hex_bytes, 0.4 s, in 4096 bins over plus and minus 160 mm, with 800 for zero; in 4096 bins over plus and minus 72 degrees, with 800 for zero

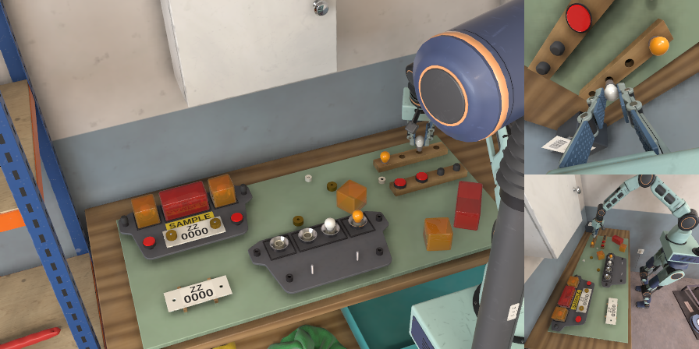R 324 1105 1419, 8 94 34, -98 1 21, 23. Base. Camera 1187, -5 64 76, 100 8 0

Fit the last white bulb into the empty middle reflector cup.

94298F46B81180284EE63800800800
